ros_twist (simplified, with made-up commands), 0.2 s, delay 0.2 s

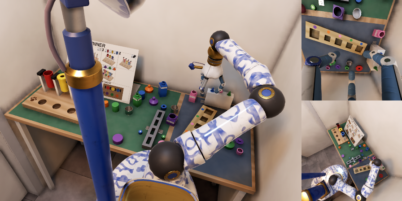R 528 -130 210, 5 -3 -100, 86 -51 6, 66, tips 0 -41 147, 35 20 147, -35 20 146. Base. Camera -329 -3 838, 74 12 -66, 20 -98 5

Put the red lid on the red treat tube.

twist: {linear: {x: 0.000, y: 0.000, z: 0.000}, angular: {x: 0.00, y: 0.00, z: 0.00}}
gripper: {position: 0.066}
thumb: {thumb_x: 0.000, thumb_y: 0.000, thumb_z: 0.000}
index: {index_x: 0.000, index_y: 0.000, index_z: 0.000}
middle: {middle_x: 0.000, middle_y: 0.000, middle_z: 0.000}
cmd_vel: {linear: {x: -0.010, y: -0.042}, angular: {z: -0.06}}
